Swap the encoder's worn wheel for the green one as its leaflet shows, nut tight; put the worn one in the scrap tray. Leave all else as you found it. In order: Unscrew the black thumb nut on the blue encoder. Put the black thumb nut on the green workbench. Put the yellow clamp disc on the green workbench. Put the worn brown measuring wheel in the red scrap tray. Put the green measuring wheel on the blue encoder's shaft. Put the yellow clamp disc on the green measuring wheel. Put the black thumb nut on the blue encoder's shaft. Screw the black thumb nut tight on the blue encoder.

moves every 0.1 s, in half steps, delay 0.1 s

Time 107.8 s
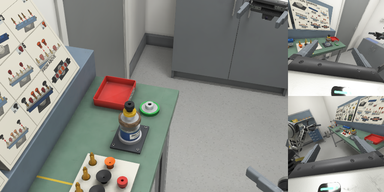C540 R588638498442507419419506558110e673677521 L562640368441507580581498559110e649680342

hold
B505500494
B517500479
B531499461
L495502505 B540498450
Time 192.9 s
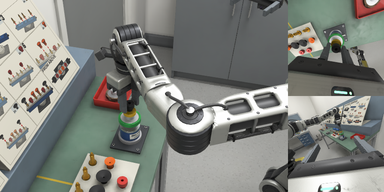C540 R585638518429507430430506571110e674677527 L493672439500600500564500577035e523626374

L500500502500380500500
L500500500500380500500
L500500500500380500500e500498498
L500500500500380500500
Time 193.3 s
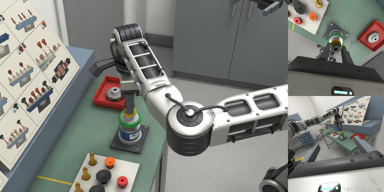C540 R585638518429507430430506571110e674677527 L493672439500600500481500598035e523628374

L500500500500380500500
L500502500500380500500
L500500500500380500500
L500500500500380498500e500500500
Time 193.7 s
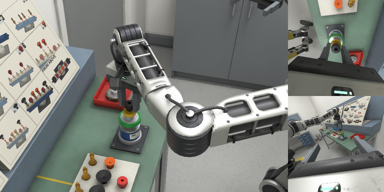C540 R585638518429507430430506571110e674677527 L493672439500600500411500546035e523628374

L500500500500380498500
L500500500500380500500
L500500500500380500500
L500500500500380500500
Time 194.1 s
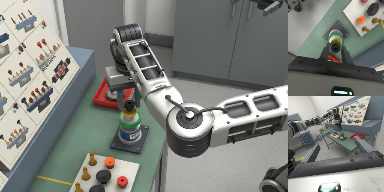C540 R585638518429507430430506571110e674677527 L493673439500600500409500459035e523629374

L500500500500380500500e500500500
L500500500500380500500
L500500500500380500500
L500500500500380500500
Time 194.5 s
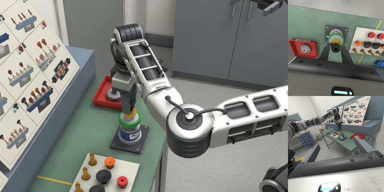C540 R585638518429507430430506571110e674677527 L493672439500600500475500403035e523629375

L500500500500380500500e500500500
L500500500502380500500
L500500500502388500465
L500500500500430500500
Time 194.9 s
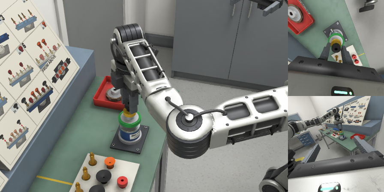C540 R585638518429507430430506571110e674677527 L493672439499600500559500420032e523630375

L500500500500474500500
hold
L500500500500508498500
L500500500500550500500
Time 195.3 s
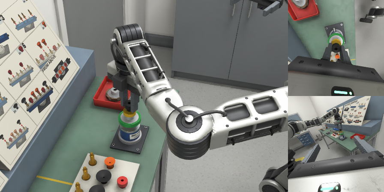C540 R585638518429507430430506571110e674677527 L493672439500600500575500433026e523631375

L500500500500596500500
L500500500500616500500
L500500500500620500500e498488500
L500500500498620500500
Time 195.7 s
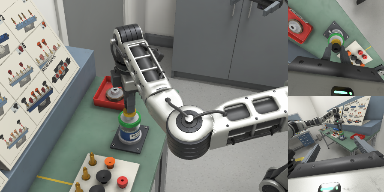C540 R585638518429507430430506571110e674677527 L493672439500600500515500401026e523631375

L500500500500620500500
L500500500500620500500
L500500500500620502500
L500500498500620500500
